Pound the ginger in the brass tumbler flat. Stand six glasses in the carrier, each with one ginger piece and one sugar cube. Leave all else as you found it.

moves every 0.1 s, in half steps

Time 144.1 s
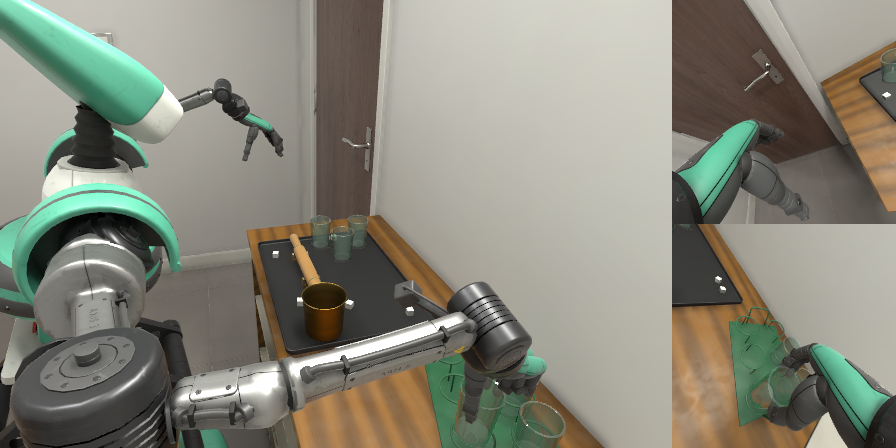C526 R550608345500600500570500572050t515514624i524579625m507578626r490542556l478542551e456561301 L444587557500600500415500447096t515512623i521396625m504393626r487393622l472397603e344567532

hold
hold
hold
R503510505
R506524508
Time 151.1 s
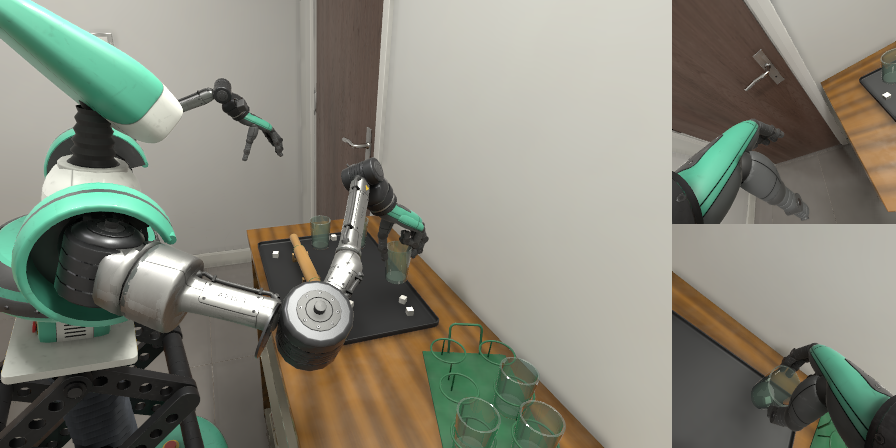C526 R538607441500600500595500532050t515513624i524579625m507578625r490541557l478541552e492587355 L444587558500600500415500447096t515512623i521396625m504393626r487393622l472397603e344567532

R563480409497504499500i499492499r499502499l500501499e492486442
R563480411e490484447
R562478412500504500500
R561480410
R561480410500502500500
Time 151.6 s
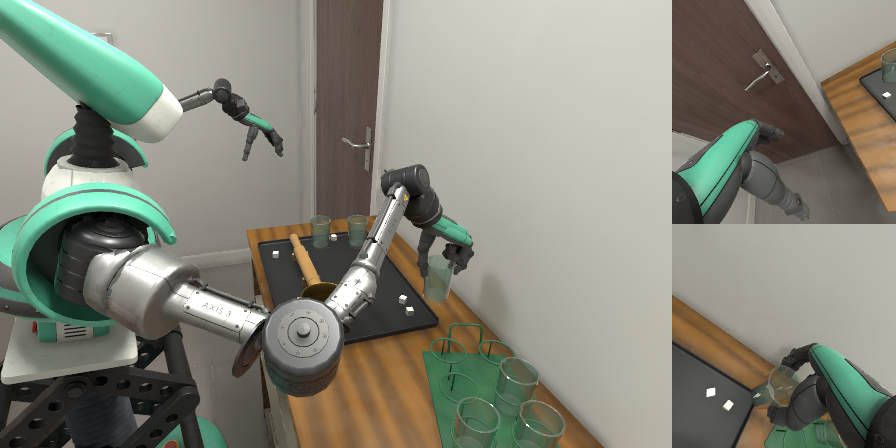C526 R554602417500600500596500529050t515513624i524579625m507578625r490543556l478542551e489583341 L444587558500600500415500447096t515512623i521396625m504393626r487393622l472397603e344567532

R561480410500504500500
R563480411
R563484411499504498500
R559492416
R545528433
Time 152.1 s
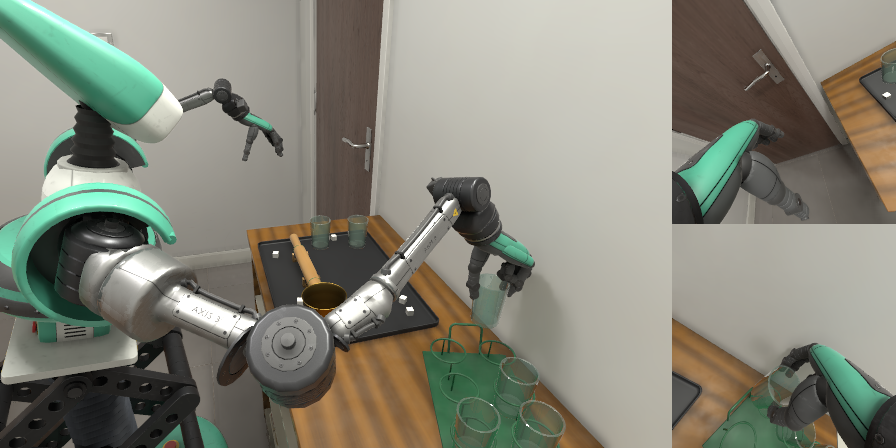C526 R571599394500600500596500526050t515513624i524579625m507578625r490543556l478542551e487581335 L444587558500600500415500447096t515512623i521396625m504393626r487393622l472397603e344567532

R530560456500502500500e489510481
R514554478
hold
hold
hold
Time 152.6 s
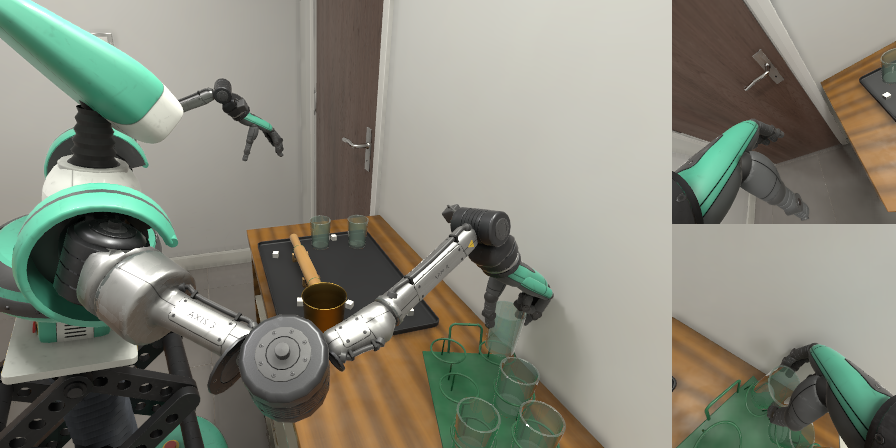C526 R575607388500600500597500525050t515513624i524579625m507578625r490543556l478542551e486582332 L444587558500600500415500447096t515512623i521396625m504393626r487393622l472397603e344567532

Rt502515498m499492499
hold
R499506498
R497516495
R497532495
